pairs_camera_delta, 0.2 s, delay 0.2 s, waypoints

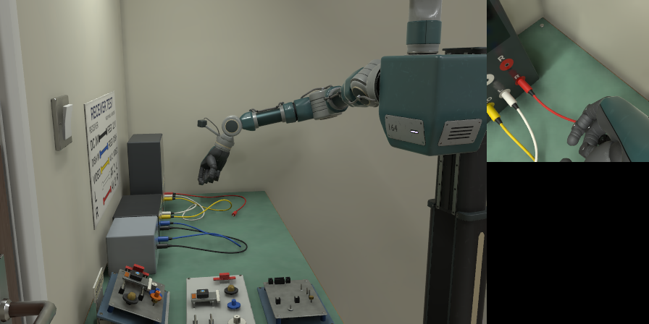R -132 77 1643, -16 89 -44, -48 32 82, 7, tips 17 32 107, 18 63 108, 6 44 74, -10 40 66, -22 40 60. Base. Camera 495, -1 -98 -21

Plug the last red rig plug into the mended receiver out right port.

position x=+60 y=+13 z=-18 rotation rx=+8.0 ry=-23.5 rz=+2.4 grip=+1 thumb thumb_x=+0 thumb_y=+0 thumb_z=-1 index index_x=+0 index_y=+0 index_z=+0 middle middle_x=+0 middle_y=-1 middle_z=+0 ring ring_x=+0 ring_y=+0 ring_z=+0 little little_x=+0 little_y=+0 little_z=+0 | base forward=+0 left=+0 turn_left=+0.0
